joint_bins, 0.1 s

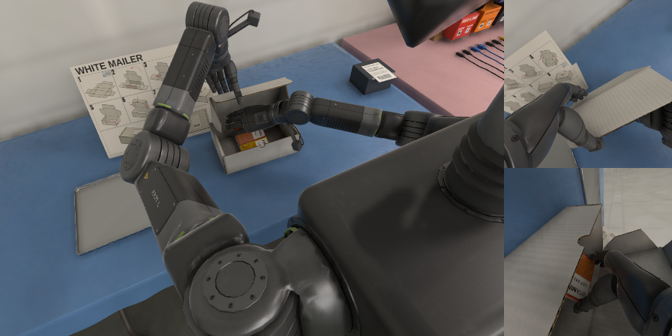R joints 49 22 -59 84 37 -36 -45, 610 -16 826, 73 -5 -68, 11 99 5, 96, tips 13 -1 126, 28 107 123, 4 113 121, -13 114 118, -28 110 98. L joints 75 12 -50 73 52 -99 46, 568 34 994, -33 -13 -94, -94 7 32, 96, tips 15 6 123, 21 -105 124, 4 -105 126, -13 -106 121, -28 -103 103. Torso joints 285. Base. Camera -39 228 1454, 59 -22 -77, -41 -91 -6

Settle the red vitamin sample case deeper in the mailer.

128 127 127 124 130 131 126 216 128 128 128 128 128 128 128 128 128 128 128 128 128 128 128 128 128 128 128 128 128 128 255 129 129 129 128 128 128 128 128 128 128 128 128 128 128 128 128 128 128 128
